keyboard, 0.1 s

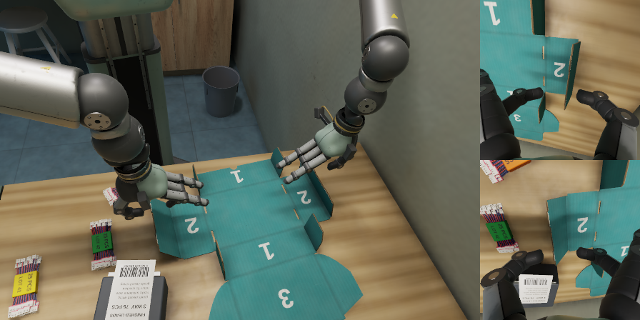R -128 603 340, 12 99 3, 94 -12 31, 46, tips 0 -33 129, 23 102 129, 0 31 131, -23 102 129. L 248 603 472, -11 99 -3, 94 12 31, 46, tips 0 33 129, 23 -102 130, 0 -31 131, -23 -103 129. Base. Camera 1515, 7 77 63, 100 -9 0

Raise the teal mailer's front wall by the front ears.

R> x1 L> x1 B -1 0 0.3
